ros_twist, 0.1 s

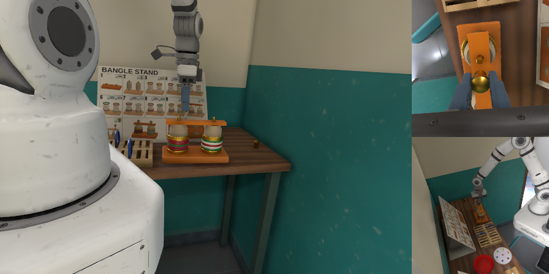R 446 254 173, 0 0 -100, 52 85 0, 22. Base. Camera 44 -290 302, 64 70 -32, 75 -66 7

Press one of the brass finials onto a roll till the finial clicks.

twist: {linear: {x: -0.014, y: 0.012, z: -0.004}, angular: {x: 0.00, y: 0.00, z: 0.00}}
gripper: {position: 0.012}
cmd_vel: {linear: {x: 0.000, y: 0.000}, angular: {z: 0.00}}
